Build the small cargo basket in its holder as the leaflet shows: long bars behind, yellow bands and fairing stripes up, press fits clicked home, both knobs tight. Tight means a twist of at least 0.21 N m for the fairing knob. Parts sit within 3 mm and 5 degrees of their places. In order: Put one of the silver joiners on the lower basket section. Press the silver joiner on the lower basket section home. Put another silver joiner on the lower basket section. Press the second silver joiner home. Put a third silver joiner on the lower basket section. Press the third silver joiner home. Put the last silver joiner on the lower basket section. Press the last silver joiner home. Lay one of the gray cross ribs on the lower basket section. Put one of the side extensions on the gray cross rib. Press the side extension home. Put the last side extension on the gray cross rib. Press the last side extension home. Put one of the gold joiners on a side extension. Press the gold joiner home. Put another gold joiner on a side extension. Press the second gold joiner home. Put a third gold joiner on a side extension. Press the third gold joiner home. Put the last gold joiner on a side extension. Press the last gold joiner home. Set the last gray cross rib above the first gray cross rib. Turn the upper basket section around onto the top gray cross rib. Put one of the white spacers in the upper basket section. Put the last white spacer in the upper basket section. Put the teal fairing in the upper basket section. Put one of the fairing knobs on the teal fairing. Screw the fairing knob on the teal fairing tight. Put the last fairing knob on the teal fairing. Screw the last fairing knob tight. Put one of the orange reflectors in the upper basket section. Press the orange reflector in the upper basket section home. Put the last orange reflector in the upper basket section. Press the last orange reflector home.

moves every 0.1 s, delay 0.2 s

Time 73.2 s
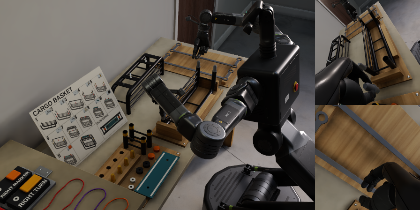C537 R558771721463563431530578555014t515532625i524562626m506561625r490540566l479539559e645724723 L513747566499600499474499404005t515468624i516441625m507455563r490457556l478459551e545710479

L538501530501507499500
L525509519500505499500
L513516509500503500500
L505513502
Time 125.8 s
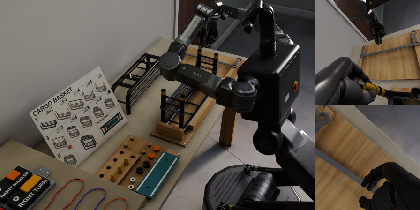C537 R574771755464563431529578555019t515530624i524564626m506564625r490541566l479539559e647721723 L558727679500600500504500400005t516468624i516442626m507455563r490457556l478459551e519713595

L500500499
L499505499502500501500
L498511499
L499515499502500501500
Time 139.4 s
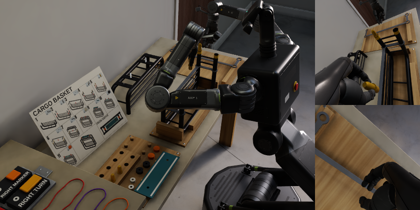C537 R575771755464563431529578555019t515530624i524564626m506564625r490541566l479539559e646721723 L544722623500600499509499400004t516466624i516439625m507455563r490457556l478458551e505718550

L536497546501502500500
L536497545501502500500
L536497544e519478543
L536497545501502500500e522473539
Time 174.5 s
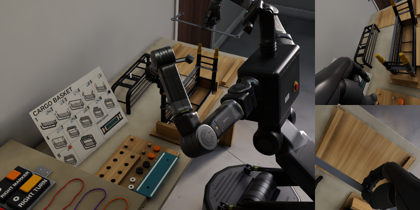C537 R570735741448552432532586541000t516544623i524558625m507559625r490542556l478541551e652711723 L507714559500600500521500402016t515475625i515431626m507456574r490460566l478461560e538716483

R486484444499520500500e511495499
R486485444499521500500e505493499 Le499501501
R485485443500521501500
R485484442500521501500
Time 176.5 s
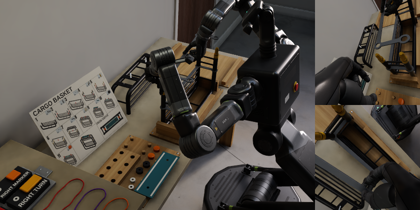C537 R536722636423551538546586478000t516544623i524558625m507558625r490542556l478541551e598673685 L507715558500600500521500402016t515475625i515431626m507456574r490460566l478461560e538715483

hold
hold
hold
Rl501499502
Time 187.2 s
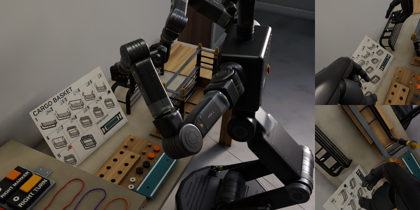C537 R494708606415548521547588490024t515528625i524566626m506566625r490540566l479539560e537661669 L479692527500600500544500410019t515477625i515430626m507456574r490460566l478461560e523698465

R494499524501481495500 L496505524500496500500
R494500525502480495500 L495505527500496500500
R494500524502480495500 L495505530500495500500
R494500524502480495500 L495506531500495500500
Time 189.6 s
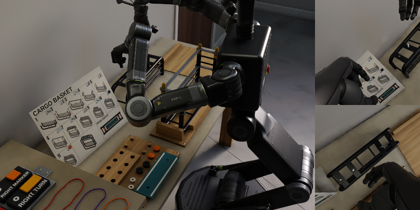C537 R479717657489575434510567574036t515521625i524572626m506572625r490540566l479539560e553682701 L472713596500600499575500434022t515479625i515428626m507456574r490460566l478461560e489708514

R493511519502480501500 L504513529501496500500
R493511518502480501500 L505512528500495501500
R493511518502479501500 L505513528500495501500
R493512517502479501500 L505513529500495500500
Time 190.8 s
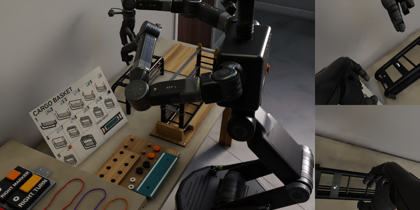C537 R472735679540580455445560558036t515521625i524572626m506572625r490540566l479539560e545689694 L477731632501600500587499451022t515479625i515428626m507456574r490460566l478461560e488713548

R495517511502480502500 L505511522501496500500e504499520
R496516510502481502500 L504509518500497500500
R498514507502484501500 L503506513500498500500
R499509505501489501500 L503504509500498500500
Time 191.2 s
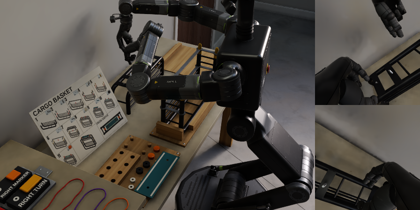C537 R470741684548581467432558544036t515521625i524572626m506572625r490540566l479539560e543691692 L479735641501600500589499455022t515479625i515428626m507456574r490460566l478461560e489711554

R500505502501494500500
hold
hold
hold
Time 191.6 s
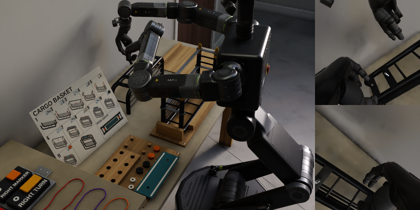C537 R470745687552582476426558535036t515521625i524572626m506572625r490540566l479539560e541693690 L479737644501600499590499457022t515479625i515428626m507456574r490460566l478461560e491712558

hold
hold
R500498497 L500499498
hold
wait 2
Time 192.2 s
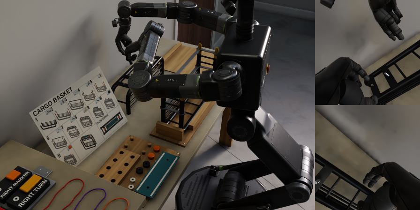C537 R469745686552582476426558535036t515521625i524572626m506572625r490540566l479539560e541693690 L479737644501600500590499457022t515479625i515428626m507456574r490460566l478461560e491712558

hold
Le496485496
Le492468491
Le492458491
L501498499501500500500e495458494
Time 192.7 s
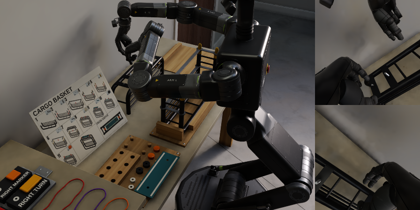C537 R469745686552582476426558535036t515521625i524572626m506572625r490540566l479539560e541693690 L479737644500600499590499457022t515479625i515428626m507456574r490460566l478461560e489706557

Le497457494
Le500456497
L500499499500500500500e503456499
Le506456501
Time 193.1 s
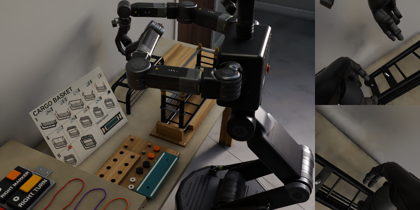C537 R469745686552582476426558535036t515521625i524572626m506572625r490540566l479539560e541693690 L479737644500600500590500457022t515479625i515428626m507456574r490460566l478461560e488689555

Le508460503
L501498498e507471502
Le503489501
hold
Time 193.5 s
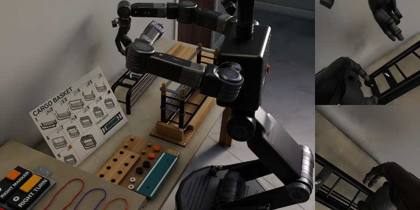C537 R469745686552582476426558535036t515521625i524572626m506572625r490540566l479539560e541693690 L479737644500600500590500457022t515479625i515428626m507456574r490460566l478461560e490674555

hold
hold
L503505505
L507512513
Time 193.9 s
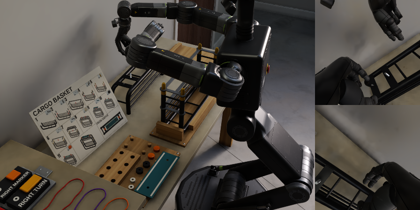C537 R469745686552582476426558535036t515521625i524572626m506572625r490540566l479539560e541693690 L479737644500600500590500457022t515479625i515428626m507456574r490460566l478461560e491674555

L512523524
R501500499 L514530531
R501507499 L516535536e510536539
R500516499500500501500 L517536537e512547538
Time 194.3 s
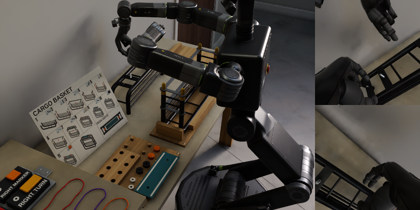C537 R469745686552582476426558535036t515521625i524572626m506572625r490540566l479539560e541693690 L482743651500600500590500457022t515479625i515428626m507456574r490460566l478461560e492679565

R500527500 L516535533e513553532
R500535500 L513533527e514551525
R502537498 L507530516e512543515
R504532496 L504529507e509536507
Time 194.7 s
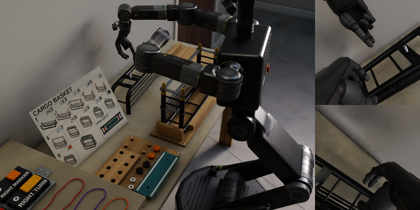C537 R469753687552582476426557535036t515521625i524572626m506572625r490540566l479539560e541698690 L488758665501600499590499457022t515479625i515428626m507456574r490460566l478461560e497698578

R509527494 L502527500e506533500
R513523494500500500500 L501523499e506529499
R513519494 L500513499e504518499
R512516494 L500505499
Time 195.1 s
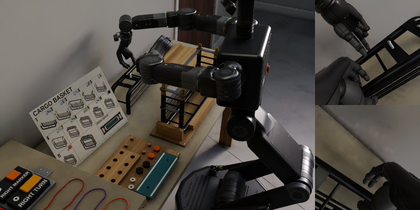C537 R471766685552582476426557535036t515521625i524572626m506572625r490540566l479539560e543704692 L490770668501600500590499457022t515479625i515428626m507456574r490460566l478461560e500711579

R507509496
R503502497
hold
Lm499500501
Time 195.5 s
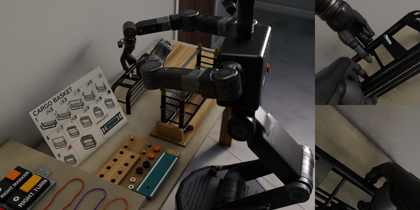C537 R475772684552582475426557535036t515521625i524572626m506572625r490540566l479539560e546706694 L490772668500600500590500457022t515479625i515428626m507456574r490460566l478461560e501713579

hold
Rt500508500i500494500m500495500 Lt500494500i500506500m500500501
hold
Rt500507500i500494500m500495500 Lt500494500i500507500
R501499499t500506500i500494500m500495500 Lt500495500i501507500
Rt500505500i500494500m500495500 Lt500495500i501507500
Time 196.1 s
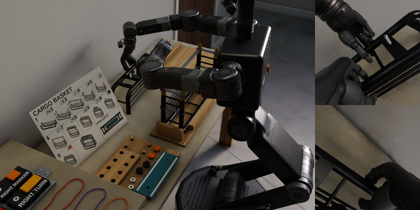C537 R475772684552582475426557535025t515528625i524567626m506568625r490540566l479539560e546706694 L490772668500600500590500457014t515474625i515433626m506456574r490460566l478461560e501713579

Rt500506500i500494500m500495500 Lt500495500i501507500
Rt500506500i500494500m500495500 Lt499495500i500507500
Rt500506500i500494500m500495500 Lt499495500i500507500
Rt500506500i500494500m500495500 Lt500495500i500502499
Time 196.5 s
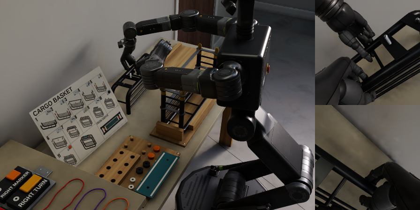C537 R475772684552582475426557535010t515535625i524559626m506561625r490540566l479539560e546706694 L489772668500600500590500457004t515467625i516441626m506456574r490460566l478461560e501713579

Rt500506499i500499499m500495500 Lt500494500i500502499
Rt500502499m500495500 Lt501491497i503517495
Rm500494500 Lt503476490i506533487m500500498r500500497l500499498
Rt501509497i499494499m500497498 Lt505463480i509545475m500500497l501500497
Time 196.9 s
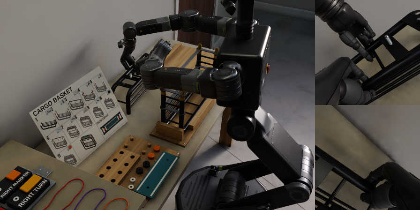C537 R475772684552582475426557535002t515539625i524557626m506555626r490540566l479539560e546706694 L489772668500600500590500457002t515465625i515440628m506457574r490460566l478461560e501713579

Rt503526489i497487495m499492494r500500498l500501498 Lt506458476i510543473m500500497r500500497l501499497
Rt505538480i496480492m498487491r500500497l500500497 Li508539475m500500497r500500497l501499497
Rt505540476i496480490m498486491l501500497 Lt505461478i508536477m500500497r500500497
R499492500t505538478m498488493r500500497l501500497 L502492499t505462479m500500497r500500497l500500498
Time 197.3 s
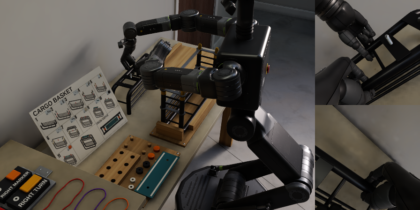C537 R475772684552582475426557535000t515542624i523555625m506550623r490540565l479539559e546706694 L489772668500600500591500458000t515463624i517449625m506456571r490460563l479460557e501713579

R499483500500501500500t504537479i497480491r500500497 L502483499500501500500m500500497r500500497l500500498e499498499
R501468500500503501500t504536479l500500498 L503468497500503500500
R506453498500505501500r500500497l500500498 L506454494501505500500m500500497r500499497l500499498
R510444496500507501500 L509444491501508501500
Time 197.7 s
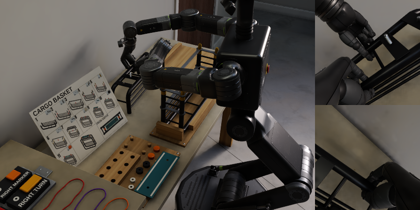C537 R475768684552582475427558536000t516544623i523555625m506549622r491540561l479539555e547704696 L489768668501600499590499456000t515462623i517447625m506456567r490460559l479460553e500712578

R513440495500510500500i496478490r500501497l500501498 L510441489500511501500e487469486
R515439495500512500500 L510440488500513500500m500499498r499499499l500499499e487463485
R515438495500513500500e512470510 L509439487500514500500e489455484
R516437494500514500500m498488492r499501499l500501499 L510438486500514500500e491453482
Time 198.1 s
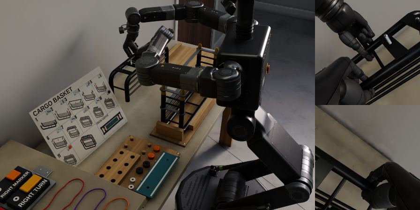C537 R480747682548582469431557545000t516544623i523555625m506549622r491541558l479540552e552694701 L492747664500600500584500445000t515462623i517447625m506456564r490458557l478459552e495701573

R516437493500514500500 L510438486500514500500e494458483
R517438493500514500500 L510438485500514500500e496467484
R517438493500514500500t503535480r500501499l500501499 L509438486500514500500e497472483
R517439493499514500500e509469499 L509440486500514500500e499474486
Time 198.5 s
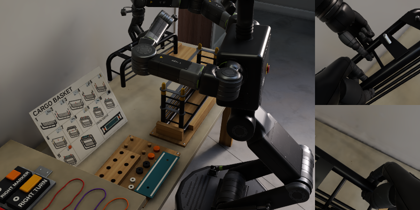C537 R486724679541582461441557557000t516544623i522555625m506548622r490542557l478541552e557683704 L495724660499600500572500431000t516462623i517447625m506455563r490458556l478458551e492685566

R517441492500514500500e511461497 L508442486500514500500e500476487
R515448493500512500500e512459495 L507448487500513500500e501479489
R511459494500509500500e510466494 L506460489500510500500e500485493
R507472497500506500500e507477495 L504473493501507499500e500490497
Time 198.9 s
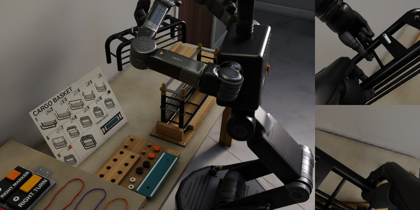C537 R493704675533582454452557567000t516544623i522555625m506548622r490542556l478542551e562670704 L498704655499600499559500419000t516462623i517447625m506455563r490458556l478458551e492676561

R503485499e503487496 L502486496
Re500496498 L501493497500501500500
hold
hold
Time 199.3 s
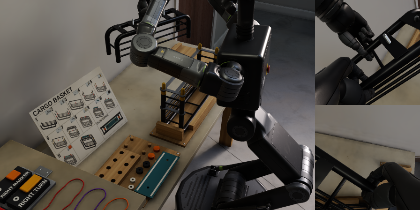C537 R494697674531582452455557569000t516544623i522555625m506548622r490542556l478542551e564664703 L498698654500600500554500416000t516462623i517447625m506455563r490458556l478458551e492673560

R503495499500504501500 L502496496501504500500
R506494498500508501500t502534480r500501499 L502495494501507501500
R510494496500512501500 L501495491501512501500
R513494495500515501500 L502495490501515501500
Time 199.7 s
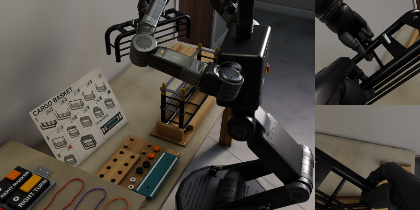C537 R495697674529582451457557570000t516544623i522555625m506548622r490542556l478542551e564664703 L498698654500600500552500414000t516462623i517447625m506455563r490458556l478458551e492673560

R516494494501518501500 L502495490501518500500
R516493494501519501500e515491504 L502495490501519500500
R516493493500519501500e516486502 L501495490501519501500
R516494492500519501500e515488502 L501495491501519501500
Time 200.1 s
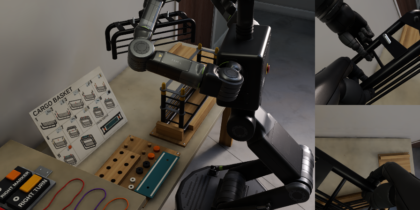C537 R500697671516583447475556579000t515544623i522555625m506548622r490543556l478542551e570662706 L499697650499600501530501405000t516462623i517447625m506455563r490458556l478458551e489677555

R517494492500519500500 L501495491501519501500
R517495491501519500500 L501496492501519500500
R516495491501519501500t501534481 L501496492501519500500
R516495490501519501500 L501496492501519500500
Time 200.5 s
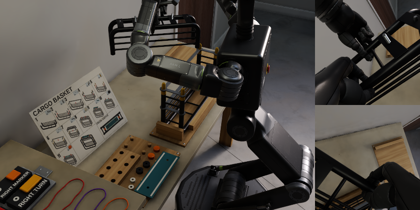C537 R506696668502583444495556583000t515544623i522555625m506548622r490543556l478542551e575659707 L499696648499600502505502400000t516462623i517447625m506455563r490458556l478458551e488681553

R516495489500519501500 L501495493501519501500
R517495489500519500500 L501495493500519501500
R516495489500519500500 L502496494500519500500
R516495488500519500500e507492498 L502496495501519500500
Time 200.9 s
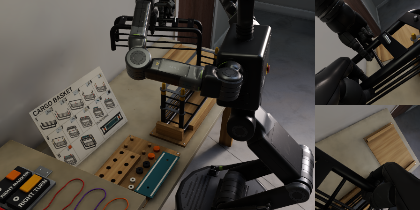C537 R511696663487583446516555582000t515544623i522555625m506548622r490543556l478542551e579657707 L499696646499600502480502402000t516462623i517447625m506455563r490458556l478458551e488684553

R515496488500518501500e508491498 L502497495501519500500
R515496487501518501500 L502497495501519501500
R516496486501519500500 L503497495501519501500
R516496485500519500500 L504497496500519500500
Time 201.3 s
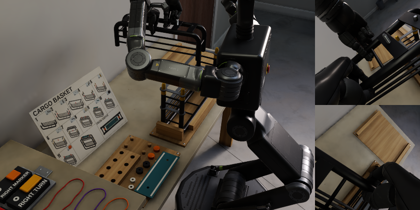C537 R516695659474584452535555576000t515544623i522555625m506548622r490543556l478542551e581654707 L500696645499600503456503410000t516462623i517447625m506455563r490458556l478458551e488686556

R516497485500519500500t500533481m498488492 L505497495500519500500
R516497485500519500500 L505497496500519500500i508537478r500499499
R516497484500519500500 L506498496500519500500
R516497483500519500500 L507498496500519500500t505462478e504495512
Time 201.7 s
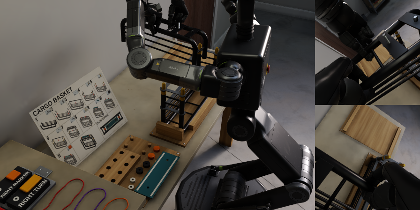C537 R521696654462584460554555564000t515544623i522555625m506548622r490543556l478542551e582651705 L502696644500600504434503425000t516462623i517447625m506455563r490458556l478458551e490687560

R516497483500518500500e504487492 L508497496500519500500
R515497483500518500500 L508497497500519500500
R515496483500519500500 L509497497500519500500e506489511
R515498483500519500500e499492493 L509498498500519500500e506486509
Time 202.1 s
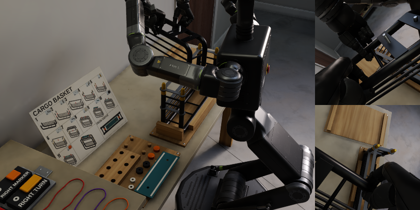C537 R526696648454584471568555549000t515544623i522555625m506548622r490543556l478542551e583647702 L505696643501600503417503444000t516462623i516447625m506455563r490457556l478458551e491686565

R514497483500519500500e498492493 L509497498500518501500e506484509
R514497483500518500500 L510498498501518500500e506486511
R514497483500519500500 L512498498500519500500e508486512
R515498482500519500500t499533482 L514498497500519500500e508487511
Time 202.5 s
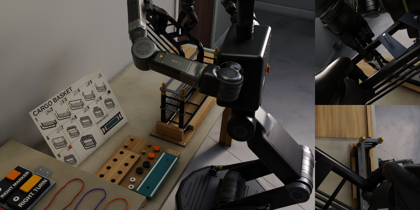C537 R530696642448584484578555530000t515544623i522555625m506548622r490543556l478542551e583643699 L509697643502600503406503466000t516462623i517447625m506455563r490457556l478458551e493681568

R517497481500518500500 L516497496500519501500e509485510
R518498480500518500500 L518499495500519500500e508489510
R518498479500519500500 L520498495500519500500e509486509
R518500479500519500500e498491488 L520500495500518500500e508489509
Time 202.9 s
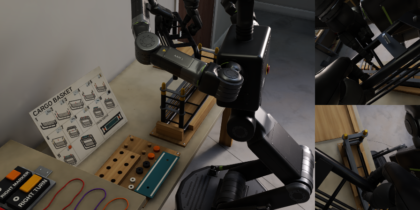C537 R535696636445584497583555509000t515544623i522555625m506548622r490543556l478542551e583637694 L515697642502600503400503491000t516462623i517447625m506455563r490457556l478458551e496676572

R517498480500518500500e494496491 L520498495501518500500e509487509
R517499481500518500500e492499493 L521499495500519500500e509488510
R517498481500519500500e496494490 L522498495500519500500e511486510
R518498480500519500500e496493489 L524498495500519500500e511486510
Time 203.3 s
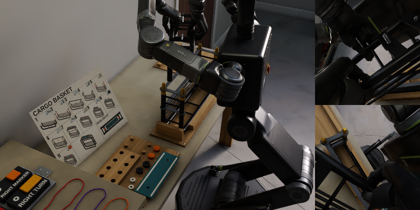C537 R541697631446584510583555491000t515544623i522555625m506548622r490543556l478542551e582635690 L522698641503600502401503513000t516462623i517447625m506455563r490457556l478458551e498673574

R517498480500518500500t498532482m498487491e495494489 L525499493500518500500e511486509
R516498480500517500500e496493489 L524498493500517500500e511486508
R513498484500514500500e498494491 L519499494500514500500e510488507
R510498488500510500500e498496494 L514498496500511500500e508491506
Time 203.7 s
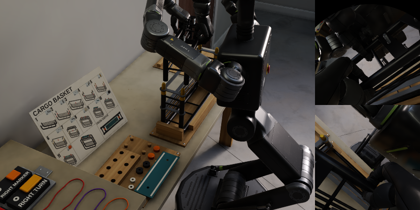C537 R547697624451583525577555468000t515544623i522555625m506548621r490543556l478542551e579632685 L533698638504600501408503540000t516462623i517447625m506455563r490457556l478458551e503667578

L507498498e505495503
L503498499
R502497497
hold
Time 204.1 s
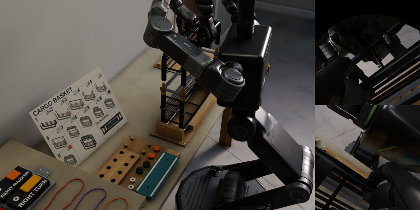C537 R550698621453583529574555461000t515544623i522555625m506548621r490543556l478542551e578631683 L536698638504600500413503549000t516462623i517447625m506455563r490457556l478458551e505665579

R502497497500500500500
hold
R502500498 L501500500501500501500
R502506498500500501500 L501506500501501502500
R502511498 L501511500
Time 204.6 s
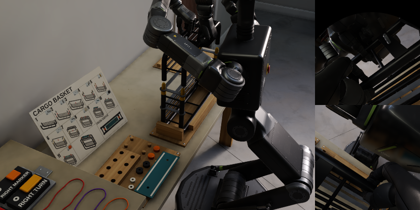C537 R550698621453584529574555460000t515544623i522555625m506548621r490543556l478542551e578631683 L537699637504600500413503549000t516462623i517447625m506455563r490457556l478458551e505665579

R502513498 L500513500
R502513497 L500513500
R502513497 L500513499
R502512497 L500512499e498504500
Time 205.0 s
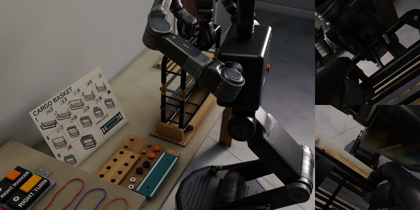C537 R550704621453583529573556460000t515544623i522555625m506548621r490543556l478542551e577631683 L537704638503600500413502550000t516462623i517447625m506455563r490457556l478458551e504668579

R502511498t497532483 L500512500e499504502
R502508498 L500508500e500501501
L500504500e500502502
hold
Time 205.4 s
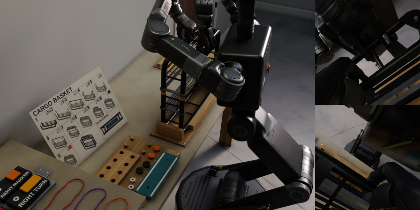C537 R550709621453583529573556460000t515544623i522555625m506548621r490543556l478542551e575632683 L537710638503600500413502550000t516462623i517447625m506455563r490457556l478458551e503670579

hold
hold
R500501497 L500501499
R500504498 L500505499
R499506498 L500507499
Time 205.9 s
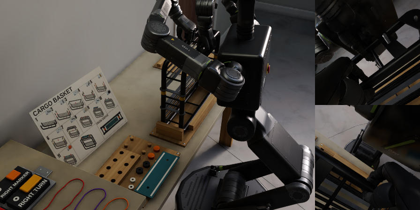C537 R550709621453583529573556460000t515544623i522555625m506548621r490543556l478542551e574632683 L537710638503600501413502550000t516462623i517447625m506455563r490457556l478458551e503670579

R499507499 L499509499
R499506499 L500508499
Rt506537478i497481491m499490494 L500505499
R500502498 L500500499
